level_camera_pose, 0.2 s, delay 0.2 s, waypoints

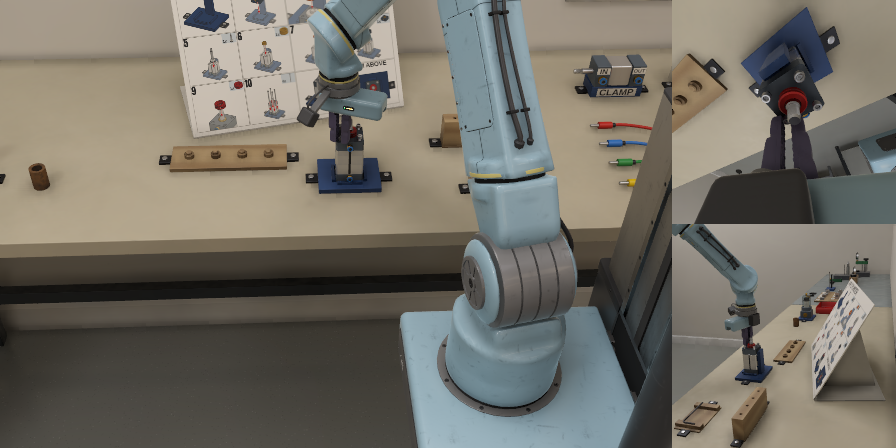R 10 792 1142, 0 100 0, 95 0 -32, 7. Camera 901, 1 66 75, 100 -1 0
R502698535500600500595500468007

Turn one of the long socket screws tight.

R502698537500600500532500405000
